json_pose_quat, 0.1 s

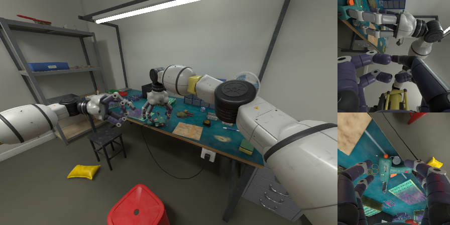R 976 -25 79, 16 5 -99, -28 96 1, 105, tips 29 -83 234, 29 47 235, -29 96 235, -29 -88 234. L 839 132 226, 0 -100 -9, 0 -9 100, 0, tips 0 1 234, 29 -19 174, -29 -18 173, -29 18 174. Camera 178 -12 516, 89 -12 -45, -13 -99 0
{"right": {"position": [0.976, -0.025, 0.079], "rotation": [0.083, -0.140, 0.987, 0.016], "gripper": 0.105, "thumb": [0.029, -0.083, 0.234], "index": [0.029, 0.047, 0.235], "middle": [-0.029, 0.096, 0.235], "ring": [-0.029, -0.088, 0.234]}, "left": {"position": [0.839, 0.132, 0.226], "rotation": [0.675, 0.738, 0.002, 0.000], "gripper": 0.000, "thumb": [0.000, 0.001, 0.234], "index": [0.029, -0.019, 0.174], "middle": [-0.029, -0.018, 0.173], "ring": [-0.029, 0.018, 0.174]}}

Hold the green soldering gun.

{"right": {"position": [0.985, -0.021, 0.056], "rotation": [0.080, -0.140, 0.987, 0.012], "index": [0.029, 0.047, 0.234], "ring": [-0.029, -0.089, 0.234]}}
